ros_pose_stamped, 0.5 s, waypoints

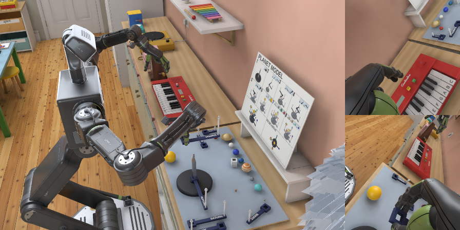R 395 -257 975, 1 3 -100, 0 100 3, 22, tips 15 26 124, 24 63 125, 7 64 125, -10 42 56, -22 41 51. L 393 310 1025, 0 0 -100, -90 43 0, 96, tips 15 12 123, 24 -105 124, 6 -106 125, -10 -40 66, -22 -39 60. Base. Camera 137 -1320 1802, 17 82 -54, 97 -23 -5
right_pose: {position: {x: 0.3948, y: -0.2570, z: 0.9748}, orientation: {x: 0.002, y: 1.000, z: 0.015, w: 0.005}}
right_gripper: {position: 0.0223}
right_thumb: {thumb_x: 0.0150, thumb_y: 0.0261, thumb_z: 0.1240}
right_index: {index_x: 0.0237, index_y: 0.0633, index_z: 0.1253}
right_middle: {middle_x: 0.0071, middle_y: 0.0636, middle_z: 0.1252}
right_ring: {ring_x: -0.0104, ring_y: 0.0423, ring_z: 0.0562}
right_little: {little_x: -0.0218, little_y: 0.0413, little_z: 0.0509}
left_pose: {position: {x: 0.3927, y: 0.3095, z: 1.0250}, orientation: {x: -0.535, y: 0.845, z: 0.001, w: 0.001}}
left_gripper: {position: 0.0960}
left_thumb: {thumb_x: 0.0151, thumb_y: 0.0123, thumb_z: 0.1230}
left_index: {index_x: 0.0239, index_y: -0.1054, index_z: 0.1243}
left_middle: {middle_x: 0.0061, middle_y: -0.1062, middle_z: 0.1253}
left_ring: {ring_x: -0.0101, ring_y: -0.0403, ring_z: 0.0659}
left_little: {little_x: -0.0217, little_y: -0.0389, little_z: 0.0596}
base: {forward: 0.0000, left: 0.0000, turn_left: 0.000}

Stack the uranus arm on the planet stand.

right_pose: {position: {x: 0.4114, y: -0.3219, z: 0.9674}, orientation: {x: 0.006, y: 1.000, z: 0.017, w: 0.004}}
right_gripper: {position: 0.0077}
right_thumb: {thumb_x: 0.0180, thumb_y: 0.0510, thumb_z: 0.1154}
right_index: {index_x: 0.0217, index_y: 0.0503, index_z: 0.1212}
right_middle: {middle_x: 0.0058, middle_y: 0.0520, middle_z: 0.1202}
right_ring: {ring_x: -0.0106, ring_y: 0.0425, ring_z: 0.0560}
right_little: {little_x: -0.0214, little_y: 0.0413, little_z: 0.0508}
left_pose: {position: {x: 0.3926, y: 0.3094, z: 1.0249}, orientation: {x: -0.535, y: 0.845, z: 0.000, w: 0.001}}
left_thumb: {thumb_x: 0.0150, thumb_y: 0.0120, thumb_z: 0.1231}
left_index: {index_x: 0.0231, index_y: -0.1057, index_z: 0.1242}
left_middle: {middle_x: 0.0062, middle_y: -0.1062, middle_z: 0.1253}
left_ring: {ring_x: -0.0101, ring_y: -0.0404, ring_z: 0.0665}
left_little: {little_x: -0.0213, little_y: -0.0387, little_z: 0.0598}
